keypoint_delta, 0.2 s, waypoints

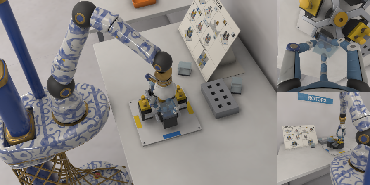R -34 1312 1134, 0 100 1, 96 0 26, 46, tips 0 -29 145, 28 16 145, -28 16 145. Base. Camera 2358, -8 73 68, 99 11 0

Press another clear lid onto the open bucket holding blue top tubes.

R500508501514500502486500494t500521491i468485484m532485484 B500500500
